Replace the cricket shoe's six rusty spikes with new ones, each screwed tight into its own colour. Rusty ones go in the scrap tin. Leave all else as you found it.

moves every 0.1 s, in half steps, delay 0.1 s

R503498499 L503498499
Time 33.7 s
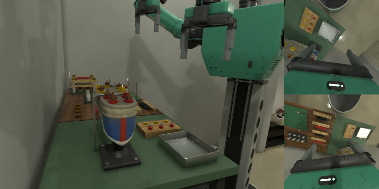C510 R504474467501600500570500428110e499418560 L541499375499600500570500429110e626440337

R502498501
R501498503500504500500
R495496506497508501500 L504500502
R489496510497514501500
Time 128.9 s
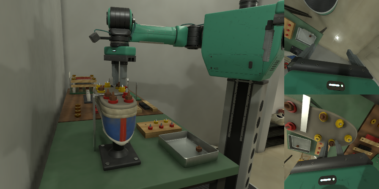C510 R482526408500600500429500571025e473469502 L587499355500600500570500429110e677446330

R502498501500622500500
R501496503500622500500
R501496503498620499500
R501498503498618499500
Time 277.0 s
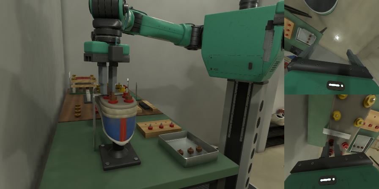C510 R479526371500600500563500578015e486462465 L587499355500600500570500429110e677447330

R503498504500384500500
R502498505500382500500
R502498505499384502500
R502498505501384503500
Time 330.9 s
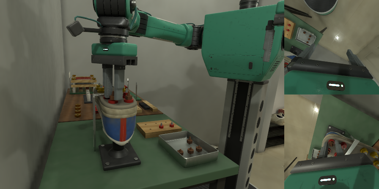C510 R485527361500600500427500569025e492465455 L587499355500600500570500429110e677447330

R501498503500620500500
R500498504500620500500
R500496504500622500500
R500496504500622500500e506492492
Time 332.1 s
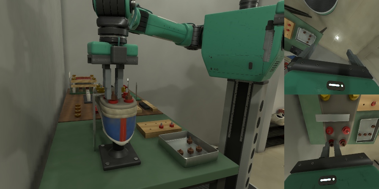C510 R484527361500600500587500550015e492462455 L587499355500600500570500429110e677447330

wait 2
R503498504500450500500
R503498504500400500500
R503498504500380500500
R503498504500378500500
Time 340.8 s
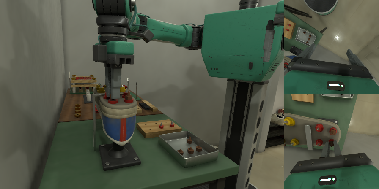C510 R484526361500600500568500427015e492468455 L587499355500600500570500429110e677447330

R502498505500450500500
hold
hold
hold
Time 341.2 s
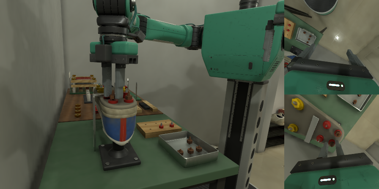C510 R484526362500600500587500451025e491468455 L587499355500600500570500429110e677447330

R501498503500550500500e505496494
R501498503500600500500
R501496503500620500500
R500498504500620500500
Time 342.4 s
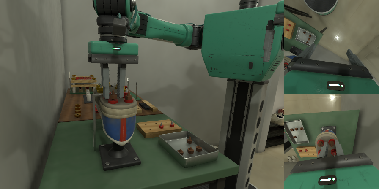C510 R484526361500600500406500465025e492466455 L587499355500600500570500429110e677447330

R501500503500622500500
R501498503498622499500
R501498503498620499500
R500498504500620500500
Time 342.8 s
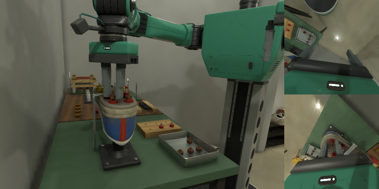C510 R484526361500600500414500551025e492465455 L587499355500600500570500429110e677447330

R501498503501622498500
R501498503501620498500
R501498503500620500500e507490494
R500498504500622500500
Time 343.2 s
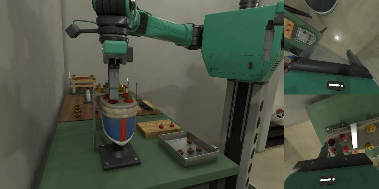C510 R485526361501600501486500599025e492465455 L587499355500600500570500429110e677447330

R500496504500620500500
R500498504500618500500
R501498503500604500500
R501498503498584499500
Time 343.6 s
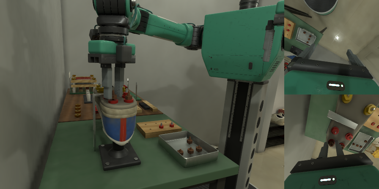C510 R484526361500600500567500574025e492462455 L587499355500600500570500429110e677447330

R501498503498550499500
R500498504500518500475
hold
hold
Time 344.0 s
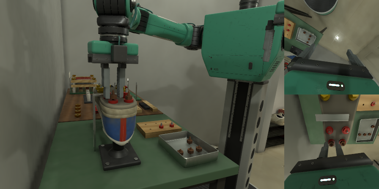C510 R484526361500600500587500550016e492462455 L587499355500600500570500429110e677447330

hold
hold
hold
R503498504500452500500
R503498504500404500500
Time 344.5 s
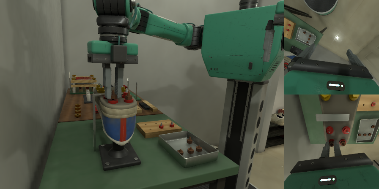C510 R484526361500600500586500551015e493462455 L587499355500600500570500429110e677447330

R503498504500384500500
R502498505500382500500
R502498505500380500500
R502498505500380500500
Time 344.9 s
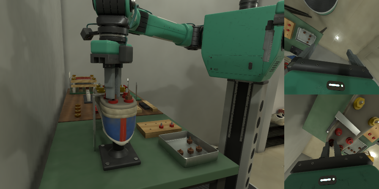C510 R484526361500600500527500596015e492463455 L587499355500600500570500429110e677447330

R503498504500380500500
R503498504500382500500
R502498505499382502500
R502498505500382500500
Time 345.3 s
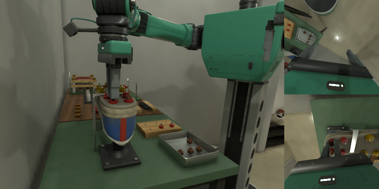C510 R484526361500600501443500582015e492465455 L587499355500600500570500429110e677447330

R502498505500382500500
R502498505500382500500
R502498505500380500500
R502498505500380500500
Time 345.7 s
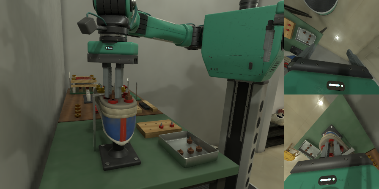C510 R484526361500600500401500510015e492466455 L587499355500600500570500429110e677447330

R502498505500382500500
R502498505500382500500
R502498505500382500500
R500496504500380500500
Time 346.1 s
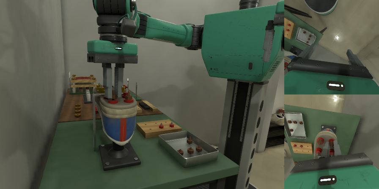C510 R484526361500600500428500430015e492467455 L587499355500600500570500429110e677447330

R500496504502380501500
R500494504501382503500
R500492504500382500500
R500492504500388500500
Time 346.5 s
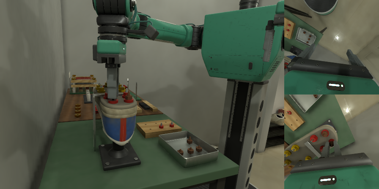C510 R484526361500600500508500400015e492467455 L587499355500600500570500429110e677447330

R500490504499412502500
R502492505500440500500
R501496503500470500500
hold
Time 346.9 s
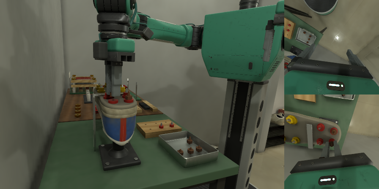C510 R484525362500600500567500426015e492467455 L587499355500600500570500429110e677447330

hold
hold
R502474505500504500500
R507456508500508500500e504472497
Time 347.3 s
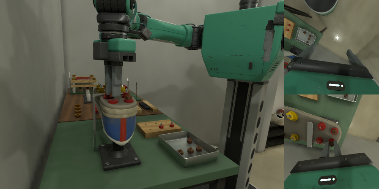C510 R484525361500600500570500429015e492467455 L587499355500600500570500429110e677447330

R542460524498512499500
R578482541498514499500
R599512552501516498500
R603538554501518498500
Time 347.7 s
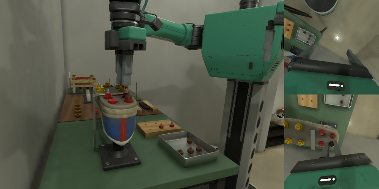C510 R493518366500600499564500423015e489462460 L587499355500600500570500429110e677447330

R602558551501518498500
R596568550501516498500
R587580546501516498500
R578588541500516500500
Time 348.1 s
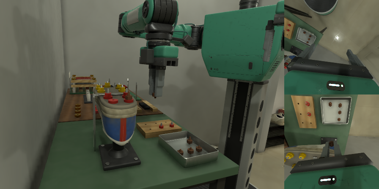C510 R514529376500600500554500416015e485466465 L587499355500600500570500429110e677447330

R564596533500516500500
R546596524500516500500
R526582515499514497500
R512560508498510499500
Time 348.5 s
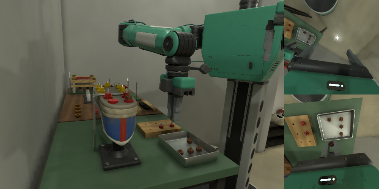C510 R528549383500600500544500410015e485476465 L587499355500600500570500429110e677447330

R502538505
R501520503500502500500
R499508502
R501502503
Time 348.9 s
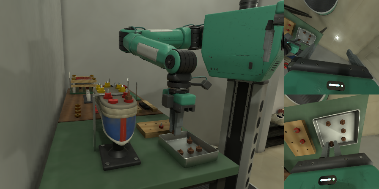C510 R529559384500600500539500408015e486482465 L587499355500600500570500429110e677447330

hold
hold
hold
R491512500
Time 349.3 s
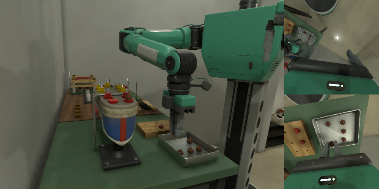C510 R529559384500600500539500408015e486482465 L587499355500600500570500429110e677447330

R486528498
R489536499
R497532501
R501524503
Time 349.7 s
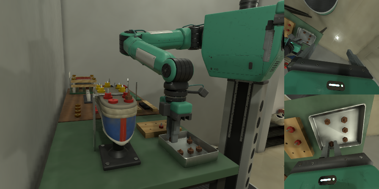C510 R527565383500600500539500408015e486485464 L587499355500600500570500429110e677447330

R499516502499498502510
R499508502500498500508
R501502503500500500500
hold
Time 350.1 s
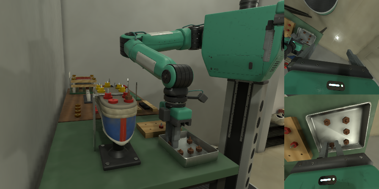C510 R527569383500600500540500408023e487487464 L587499355500600500570500429110e677447330

hold
hold
R500474504
R498452513500502500500
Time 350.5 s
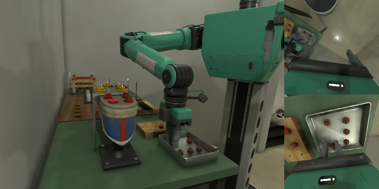C510 R528568383500600500540500408023e487487464 L587499355500600500570500429110e677447330

R490442548498504499500
R486446586498504499505e459464571
R479460610500504500500e454464591
R479476610500504500500
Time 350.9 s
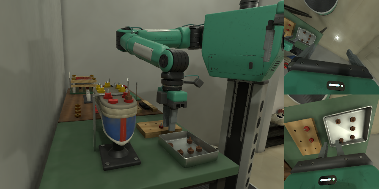C510 R525557395500600499538499407028e481481473 L587499355500600500570500429110e677447330

R485496588
R491508560503502499500
R495518533503502499500
R498518513
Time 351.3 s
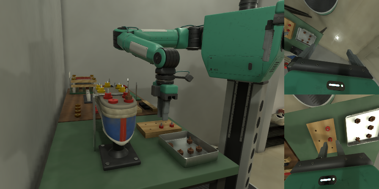C510 R522557411500600500536500407028e475478489 L587499355500600500570500429110e677447330

R500510504
hold
hold
hold
hold
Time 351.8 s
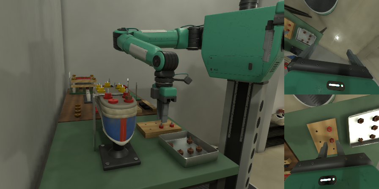C510 R522559412500600500535500406028e475479490 L587499355500600500570500429110e677447330

R500512500e503500495 Le496490498
R500526500499498502500
R501530503
R501526503500498500500
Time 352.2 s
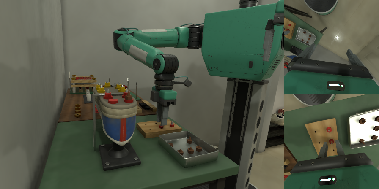C510 R522562412500600500536500407028e475480489 L587499355500600500570500429110e677446330

R499514502
R499506502
hold
R501500503
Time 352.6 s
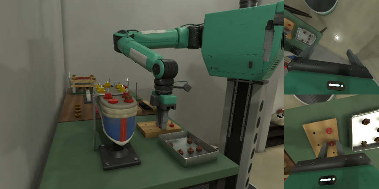C510 R522566412500600500537500407028e476482489 L587499355500600500570500429110e677446330

R501500503500500500472
hold
hold
hold
hold
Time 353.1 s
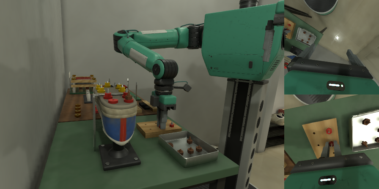C510 R522566412500600500537500407015e476482489 L587499355500600500570500429110e677446330

hold
R501476503500498500500
R500448500500494500500
R492418489500490500500
R483400479500486500500
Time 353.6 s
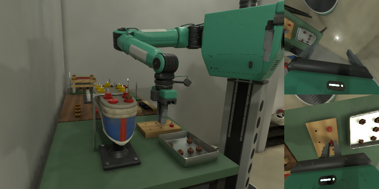C510 R521559412500600500540500408015e475479489 L587499355500600500570500429110e677446330

R471394459500486500500
R460402445500486500500
R450410432500486500500
R444420427500486500500e515460459
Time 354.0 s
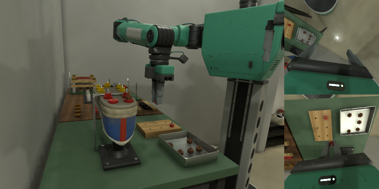C510 R514537402500600500549500413015e476469487 L587499355500600500570500429110e677446330

R440430421500486500500
R438436417497486501500
R435444414497486501500
R433452413499486502500
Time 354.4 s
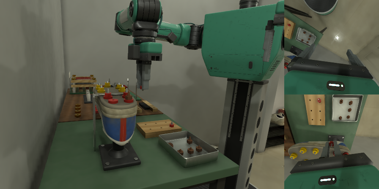C510 R501523384501600500558500419015e480462477 L587499355500600500570500429110e677446330

R433462413499486502500
R439476420499488502500
R453496440499490502500
R469512463499492502500
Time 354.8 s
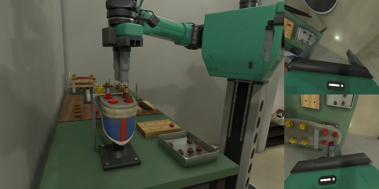C510 R488516365501600501566500425015e488460461 L587499355500600500570500429110e677446330

R484520483
R495520497499498502500
R500512504
hold
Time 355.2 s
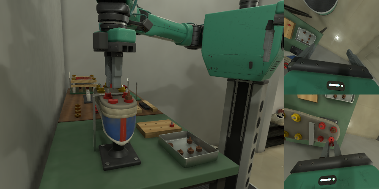C510 R485520361500600500568500427015e492463455 L587499355500600500570500429110e677446330

hold
hold
hold
R499508502
R498518504497500501500
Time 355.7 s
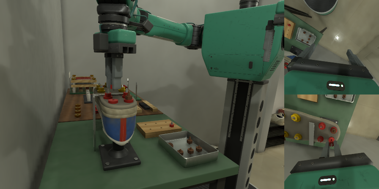C510 R485521361500600500568500427015e492463455 L587499355500600500570500429110e677446330

R498522504
R498518504
R501514503
R501510503
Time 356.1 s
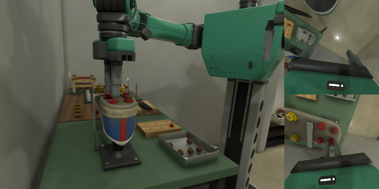C510 R484525361500600499568500427015e492465456 L587499355500600500570500429110e677446330

R501506503
R501502503500508500500
R501500503500548500500
R501500503499592497500
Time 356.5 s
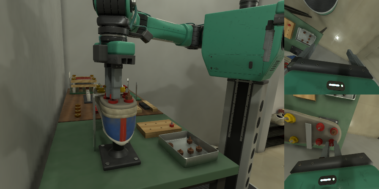C510 R484526361500600500563500423015e492466455 L587499355500600500570500429110e677446330

R501500503499614497500
R501500503499616497500
R501500503498616499500e504492497
R501500503498618499500
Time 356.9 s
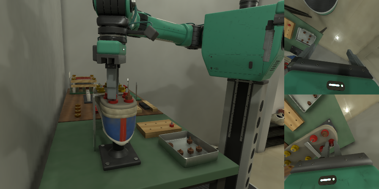C510 R484526361500600500486500401015e492466455 L587499355500600500570500429110e677446330

R501500503499618497500
R501500503499618497500
R501500503498616499500
R501500503498618499500
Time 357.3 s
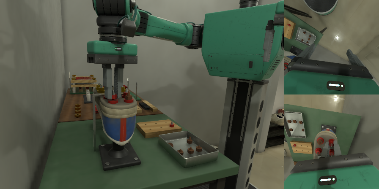C510 R484526361500600500415500447015e492464455 L587499355500600500570500429110e677446330

R499500502498618499500
R499500502498618499500
R499500502498616499500
R499500502498618499500
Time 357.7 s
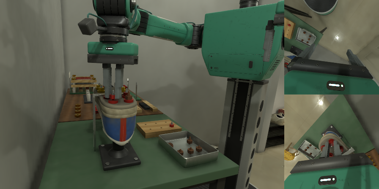C510 R484527361500600500405500530015e492463455 L587499355500600500570500429110e677446330

R499500502498618499500
R499500502498618499500
R499500502498618499500
R499500502498616499500e505492494
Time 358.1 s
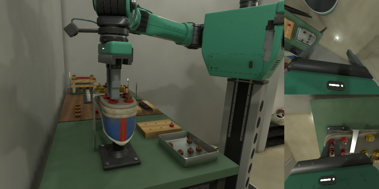C510 R485527361500600500462500592015e492463455 L587499355500600500570500429110e677446330

R499500502498618499500
R499500502498618499500
R499498502498618499500
R499496502498614499500
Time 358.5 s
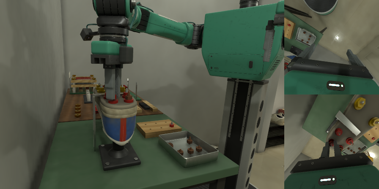C510 R485527361500600500546500589015e493461454 L587499355500600500570500429110e677446330

R499494502498588499500
R499492502498558499500
R499492502497530501500
hold
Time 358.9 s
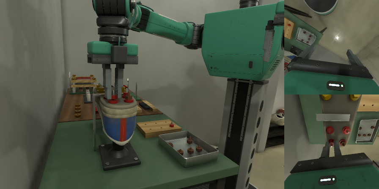C510 R484527361500600500587500549015e493459454 L587499355500600500570500429110e677446330

hold
hold
R499494502498500499510
hold
